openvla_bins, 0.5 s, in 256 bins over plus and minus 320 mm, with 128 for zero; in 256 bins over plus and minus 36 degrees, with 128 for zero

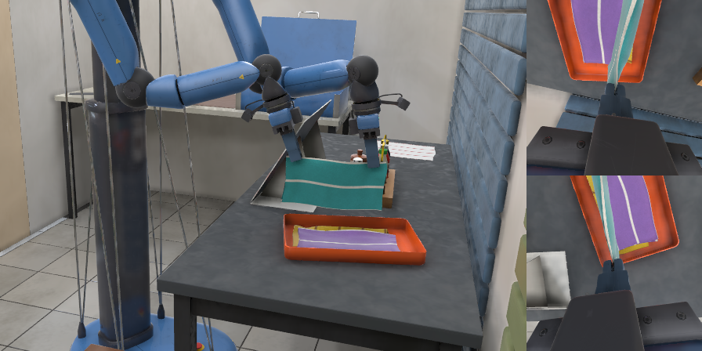R 81 -50 1402, 33 92 21, -17 28 -95, 2. L 271 -33 1374, 17 95 25, 17 -28 94, 2. Base. Camera 568, 4 -96 -29

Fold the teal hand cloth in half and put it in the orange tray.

128 128 128 128 128 128 2 128 128 128 128 128 128 5 129 129 128
